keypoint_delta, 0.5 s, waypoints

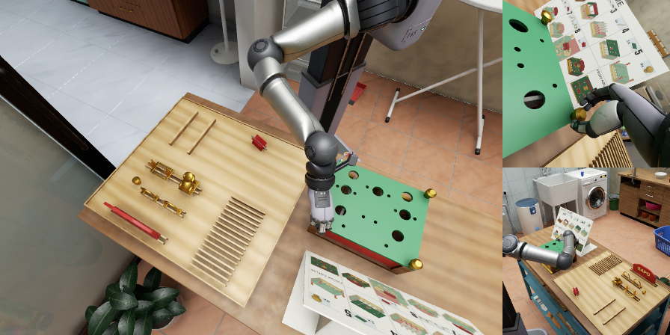R 158 628 197, 1 100 0, 6 0 -100, 28, tips 13 19 104, 20 60 105, 6 60 105, -8 34 56. Base. Camera 748, -2 88 48, 100 3 0

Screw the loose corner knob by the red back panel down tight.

R500500500500499492499499507t500504500i500497500m500496500r500500500 B501500500
